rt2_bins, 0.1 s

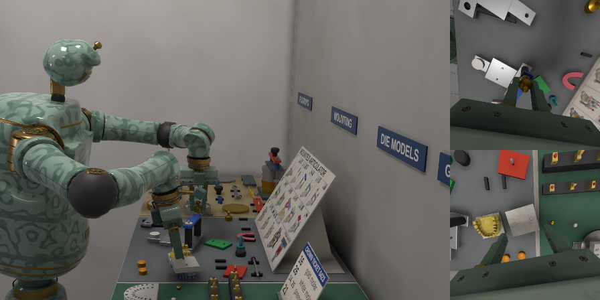R 418 -220 932, 20 3 -98, 15 -99 0, 73. L 476 48 957, 0 1 -100, 100 3 0, 24. Base. Camera 440 -1477 1426, 7 98 -19, 100 -7 3

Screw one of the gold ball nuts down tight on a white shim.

0 128 128 128 128 128 128 85 128 128 128 128 128 88 225 128 128 128
